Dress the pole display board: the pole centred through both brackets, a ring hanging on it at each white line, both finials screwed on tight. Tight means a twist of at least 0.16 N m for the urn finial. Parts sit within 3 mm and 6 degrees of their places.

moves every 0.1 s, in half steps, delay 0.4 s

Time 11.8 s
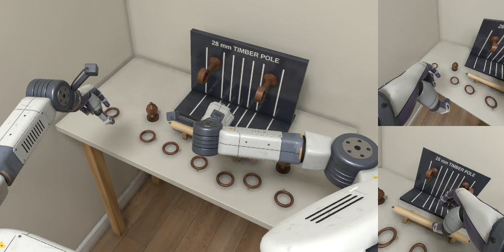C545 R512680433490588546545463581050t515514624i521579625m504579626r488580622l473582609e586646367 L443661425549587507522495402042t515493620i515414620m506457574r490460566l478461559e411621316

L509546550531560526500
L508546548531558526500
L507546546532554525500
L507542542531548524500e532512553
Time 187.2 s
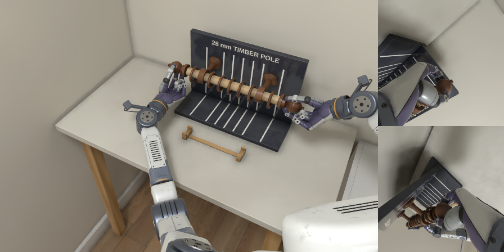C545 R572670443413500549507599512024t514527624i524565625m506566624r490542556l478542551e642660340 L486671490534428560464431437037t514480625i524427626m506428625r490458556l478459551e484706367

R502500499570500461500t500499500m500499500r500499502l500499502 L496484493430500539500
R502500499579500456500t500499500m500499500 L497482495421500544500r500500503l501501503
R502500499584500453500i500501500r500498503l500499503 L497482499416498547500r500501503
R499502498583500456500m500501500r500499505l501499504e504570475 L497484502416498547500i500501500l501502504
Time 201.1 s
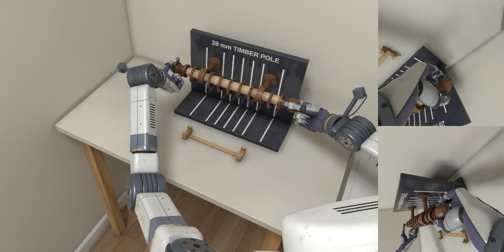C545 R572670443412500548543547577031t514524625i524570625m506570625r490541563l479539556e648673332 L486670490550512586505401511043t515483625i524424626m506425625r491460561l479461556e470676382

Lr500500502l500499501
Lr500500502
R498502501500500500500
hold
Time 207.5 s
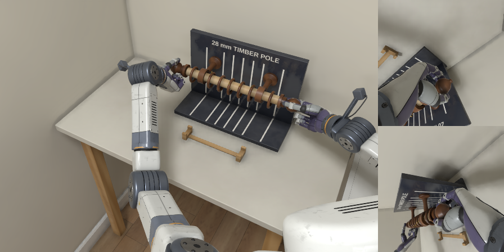C545 R572670443413500549535570562024t514527624i524565625m506566624r490541566l478539559e648664335 L487670490549485586492401488035t515478624i524428625m506429625r490459565l478461559e472694373

Rt508524491i498490497r500500497l500500498 L497512504527496483500t503477494i498514497m500509498r500500497l500500498
Rt508522492i498492497m500491497l500500498 L497508499509498495500t503478495i499512498m500507499l500500498
Rt508520494i498493498m500493498r500501497l500500498 Lt503481495i499509498m500504499r500499497l500500498
Rt508518495i498494498m500494498r500501497l500501498 Lt503486497i499508499m500502500l500499498
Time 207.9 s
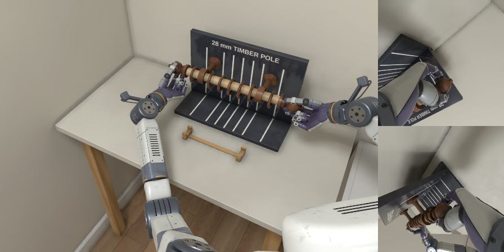C545 R572670443413500550511598519021t511529623i524564624m506566624r490541562l479540556e642661340 L487670490538434565466425443032t514477624i524429625m506430624r490460561l479460556e484705367

Rt509517495m500493498l500501498 Lt502490498i499506499m500501500r500499498l500499498
Rt509516495r500501498 L498502501500500500500t502493498i499504499m500499500
Rl500501499 Lr499499499
Lt502493499r499499500
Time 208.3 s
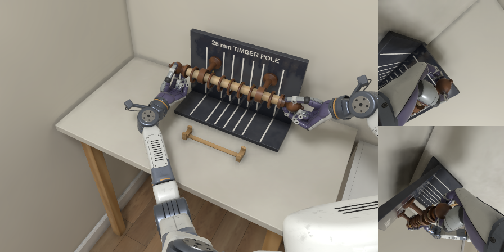C545 R572670443413501549508599513021t512529623i524564624m506566624r490541559l479540553e641660340 L487670490534428560464431438033t514478625i524429625m506431624r490459558l479460553e486705367

Rm500494498r499501499 Lm500501500l500500501
Lm500502500
L500500500500500500500
R499502503499500503500
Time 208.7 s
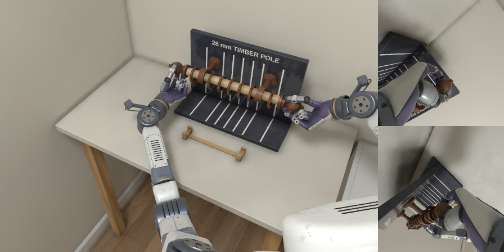C545 R572670443413500549508599513021t514529624i524565624m506566624r490542557l478541552e641660340 L487670490535428560464430438035t514478624i524428625m506429625r490458557l478459552e486705367

hold
hold
Rt504516496 Lt503493499
Rt502508498i500497499m500497499 L498504501t501497500i500502500m500501500
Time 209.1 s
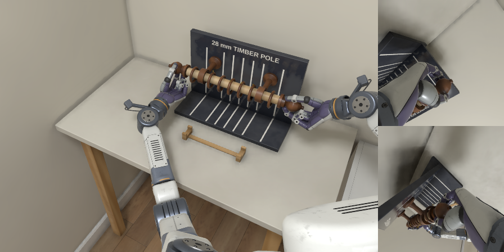C545 R572670443413500549508599513021t515529624i523565624m506565624r489543556l478542551e641660340 L487670490535428560464430438035t514479625i524428625m506429625r490458557l478459552e486705367

Rt500499500i500501500m500501500 L498506501499500498500t500501500i500499500m500499500
R501502502500500500500t500498500i500502500m500503500 Lt500502500i500497500m500497500
Rt500496500i500504500m500505500 Lt500503500i500496500m500496500
R501500502t500492500i500509501m500508501r500499502l500499502
R500498500506500499500t500491500r500499504l501498503 L499500498495500503500i500499500m500498500
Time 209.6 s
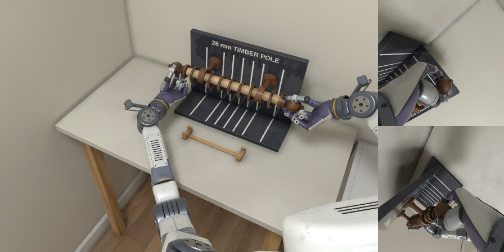C545 R572670443413500549507599513023t515527624i524565624m506565623r489543556l478542551e641661340 L487670490534428561464430438036t514480625i524428626m506429625r490458557l478459552e486705367

R505498497526500485500t500495500m500505501l501497504 L498494497474502515500
R510502494551500472500m500502501r500499506l501499505 L497488495451502527500
R514500492568500462500 L496484493435502539500
R515500490577500457500r500499505 L499484494424500544500t501500500r500501504l501501502
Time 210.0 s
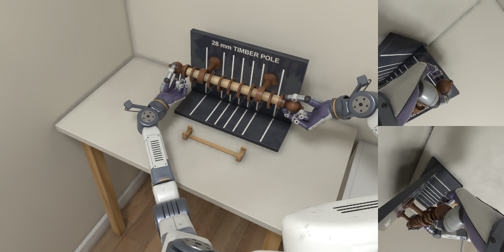C545 R572670443413500549507599514038t515520624i524573625m506573624r490542558l478541553e641661340 L487671490535429562464429439043t514482625i524424626m506425625r490458557l478459552e485706367

R516500491580500455500r500500502l500500502 L498482497418498546500l501502503
R515502490581500457500r500500502 L498484501418498546500l501502503
R511502491564500467500 L496486500435498536500r500500502l501501503
R506500494 Lr500500502l500500502
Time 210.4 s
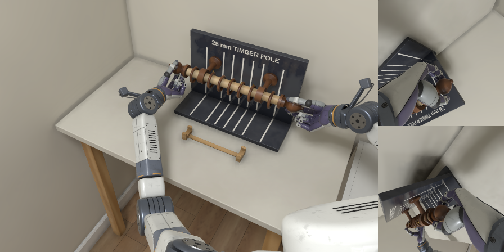C545 R574670442413500549526585546042t515518624i524575625m506575625r490541564l479539558e647663336 L487670490547461579480408467043t514483625i524424626m506425625r490458557l478459552e474702368

R502498499509500495500m500501500e504502495 L499498498489500504500r500500502l500500502
Lr500500502
Lr500500502l500500502
R501500502
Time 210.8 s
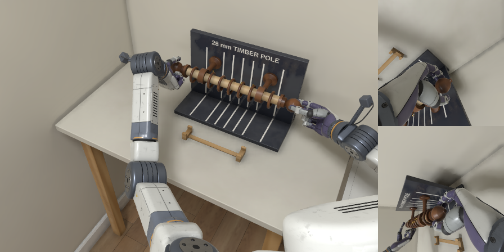C545 R577671440413500549544545578042t515518624i524575625m506575625r490540566l478539559e653671330 L487670490549516586508401514043t515483625i524424626m506425625r490459562l479461557e469679380

Rt500504500i500495500m500495500 Lt500494500i500505500m500505500r500501502
L502502499
Rt500500501i500495500m500495500 Lt500494500i499500500m500505500
R500500500t501508499m500497499r500500499 Lt501491498i499504499m500503499l501500500
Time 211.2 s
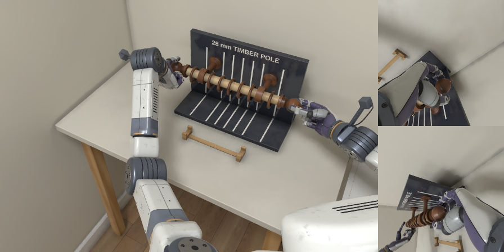C545 R577670440413500549544544578042t515518624i524575625m506576625r490540566l478539559e653671330 L487670490549517586508402516043t515483625i524424626m506425625r490459565l478461559e469677382

R500500500497500502500t502524495i499490498m500491497r500500497l501500498 L503500501503502498500t502477493i498512497m500510496r500500498l501499498
R498500501488500507500t504538487i498484495m500485494 L500502500512500493500t503468489i498518496m500515494r500500497
R498500501481500511500t504538486i498482494m500483493r500500497l501501497 L500504500519500489500t502475492i499515497m500513496l501500497
R498502501476500514500t505539485i497480493m499480492r500500497 L498506501524500486500t503471490i498517496m500514495r500500497l501500498
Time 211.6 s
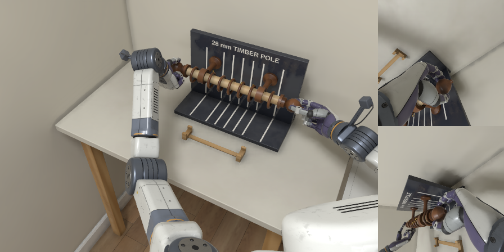C545 R577670440413500549544544578038t515518625i524571626m506572625r490540566l478539559e653671330 L487670490549517586508402516037t515478625i524426626m506427626r490460566l478461559e469677381

R498502501476500514500t507538485i497480494l501500498 L498506501524500486500t504467488i498517496m499515495r500500497l501500498
R498502501483500510500t510537486i497481495r500500497l500500498 L497504499517500490500t503469489i498516496m499514495l500500498
Rt512534488i497483495m499481493l500500498 Li498515496m500513496r500500497l500500498
R500504500t512531490i497485496m499483494r500501497l500500498 L498500501t503470490m500512496l500500498
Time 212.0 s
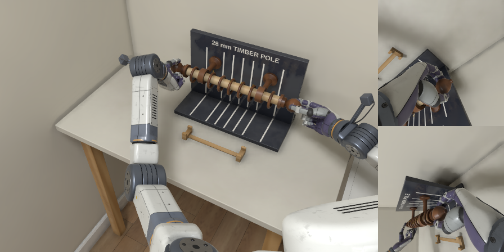C545 R576670440413500549541554573034t510522624i525570625m507573625r490540562l479540556e653668331 L487670490550505587502400505034t515477624i524428625m506429625r490460563l479461556e468683378

Rt512527492i497487497m499485496r500501497l500501498 Lt503473491i498513497m500511497r500499497l500499498
Rt511525493i497488497m500486496l500501498 Lt503475492i498512497m500510497l500499498
Rt510523494i497488497m500487496r500501498 Lt503476493i499511498r500499498
Rt510521495i497489497m500488496l500501499 Lt503477493m500509498r500499499l500499499
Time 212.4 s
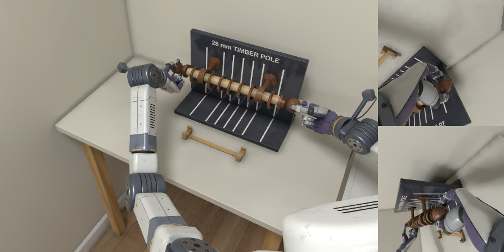C545 R576670441413499549538561570034t511522624i525570625m506573625r490540559l479540554e653666331 L487670490550497587498400498033t514477624i524428625m506429624r490460559l479460554e468687376

Rt509520496i497490498m499489497r500501499l500501499 L496498500t503478494i499510498m500508498r500499499l500499499
Rt509521495i498489498r500501499 Lr500499499
Rt509525493i498488497m499488496
Rt509526493i498487497m500487496
Ri497486496 Lt503476493i498511498m500509497r499498499
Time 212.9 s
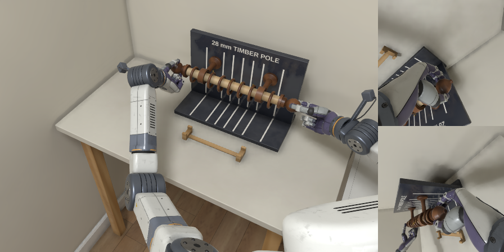C545 R576670441413499549538561570035t513521624i524571625m506572625r490542557l478541551e653666331 L487670490550497587498400498034t515477624i524428625m506429625r490459557l478459552e468687376

Rt509527492i497485496m500486495 Lt503475492i498512497m500510497
Lt503474492
Lt504473491i499513497m500511497
R503500498t510528492 Lt504472491
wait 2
R503500498501502497500t508522494i498489497m499490496 L499498498498500501500t503477494i498511498m500509498
R503500498504502495500t503508499i499496499m500496499 L499498498495500503500t501491498i499504499m500504499
R503500498505500497500t500499500i500501500m500501500 L500498500495500503500t500501500i500499500m500499500
R503498501503500498500t499497500i500503500m500503500 L500498500497500502500t500503500i500497500m500497500
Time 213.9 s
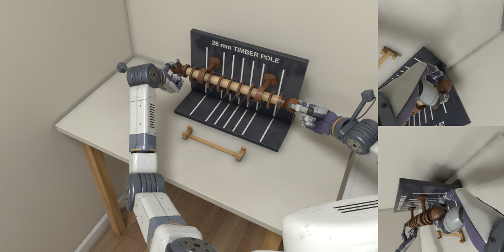C545 R576670441413499549538561570035t514521624i524571626m506572626r490543556l478542551e653666331 L486670490550497587498400498034t514477624i524428625m506429624r490457556l478458551e468686376

Rt500495500i500504500m500505500 L500500500498500501500t500505500i500496500m500495500
Rt500494500i500507500m500507500r500498503l500500502 Lt501508500i500493500m500493500r500501502l500501501
R499500498t501496500i500505500m500504500r500498506l501498505 Lt501505500m500494500r500502506l501502505
Rt501499500i499502500m500501500r500498506l501497505 Li500499500m500499500r500502504l500501504
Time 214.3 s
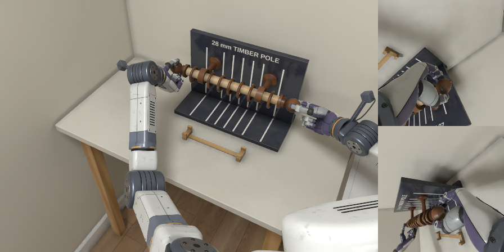C545 R576670441413500549540558572039t514519624i524573626m506574626r490543556l478542551e653667331 L486670490550501587500400501038t514479624i524426625m506427625r490457556l478458551e468685377

Rr500500503l501498505 Lr500502506l501502504
R500500500502500499500r500500502l500500503 Lr500501505l501502503
Rr500500502l500500502 Lt500499500l501501503
Rl500500502 L502500499
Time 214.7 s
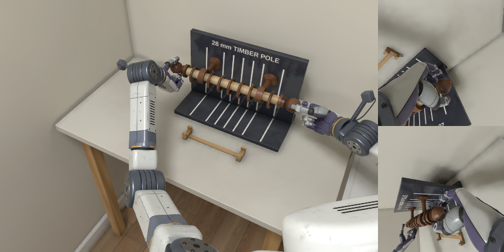C545 R576670440413500549540557571050t514514624i524579626m506579626r490540560l478541554e653667331 L486670490550502587500400502050t515485624i524420625m506420625r490458559l478460554e468684377

Rr500500502 Lr500500501
Rr500500502 Lr500500501l500499501
hold
hold
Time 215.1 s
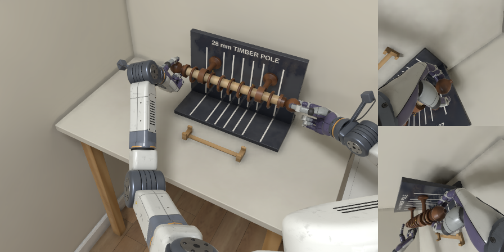C545 R576670440413500549540557572049t515515624i523579626m506579626r490540563l478539558e653667331 L486670490550502587500400502048t515485624i524421625m506422625r490460565l479462558e468685377

R509500495t500495500i500506500m500506500e509494495 L496500493t500506500i499494500m500494500
R519500489e518492488 L490500483
R538500481t500495500e532494475 L481498465
R544498473499500498500e538492470 L474498453501502502500
R542494468500498484500t500499500e541476470 L469496453508508514500
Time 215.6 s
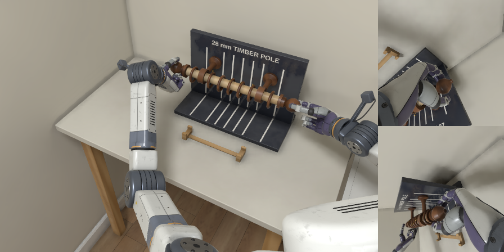C545 R577670440413500549540557572051t515514624i523580626m506580626r490540566l478539559e654667331 L486670489550502587500400502050t515486624i524420625m506421625r490460566l478461559e468685377

R524486466502496467500 L471492461513518527500
R501478470502492451500 L477490474519526538500
R484476475501492440500 L481488486523530542500
R471472477500490434500e488418523 L485488494525532545500
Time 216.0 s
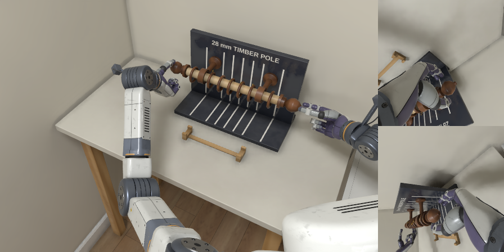C545 R585670435413503549542555572060t515509624i523584626m506585626r490540566l478539559e660665325 L482670481551502586503400500059t515490624i523416625m506416625r490460566l478461559e462689372

R470476478502492433500e476412527 L485488497524534548500
R470474478502492433500 L485484497525536550500
R467474477502492433500 L486484496526536552500
R466474476502490433500 L488486495525536553500
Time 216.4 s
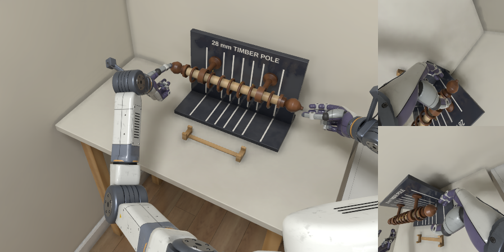C545 R584667430416531545555539574060t515509624i523584626m506585626r490540566l478539559e662656326 L479668477564505577526405485059t515490624i523416625m506416625r490460566l478461559e456688369

R466476476502490433500 L489484497525534553500
R466478476501490431500e440420524 L489482497525536553500
R464478476501492431500e432420522 L489484497525536553500
R464478476502492433500e426422518 L489484497525534553500
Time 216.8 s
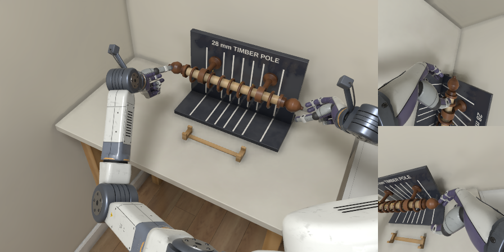C545 R578664426436565541562511578060t515509624i523584626m506585626r490540566l478539559e657639331 L476665476577517561549423460059t515490624i523416625m506416625r490460566l478461559e450684367

R464480476503492435500e424432515 L491484496523534554500
R467482477503492435500e422438511 L495484496523534554500
R470484478501492440500e424448508 L495484496523534554500
R477488483500494454500e440460503 L495486496523534554500
